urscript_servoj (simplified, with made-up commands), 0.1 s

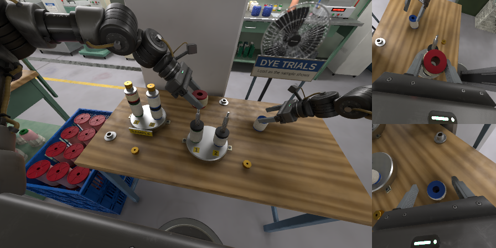R joints 99 48 -120 88 -22 19 -99, 653 -263 92, 36 61 -71, 86 -50 0, 84. L joints 114 34 -106 111 -33 23 -87, 501 38 259, 0 -71 -71, -100 1 0, 52. Torso joints 665. Base. Head 11 49. Camera 127 15 558, 65 12 -75, 19 -98 0
right: servoj([1.7341, 0.8422, -2.0954, 1.5389, -0.3908, 0.3327, -1.7354])
right: rq_move(60)
left: servoj([1.9982, 0.5962, -1.8461, 1.9349, -0.5823, 0.4039, -1.5220])
left: rq_move(135)
set_torso([0.665])
set_base([0.000, 0.000, 0.0000])
set_head([0.1877, 0.8509])

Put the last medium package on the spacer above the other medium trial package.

right: servoj([1.7224, 0.8386, -2.0952, 1.5336, -0.3840, 0.3293, -1.7391])
left: servoj([1.9845, 0.5987, -1.8507, 1.9431, -0.5782, 0.3885, -1.5305])
left: rq_move(143)
set_base([0.000, 0.000, 0.0005])
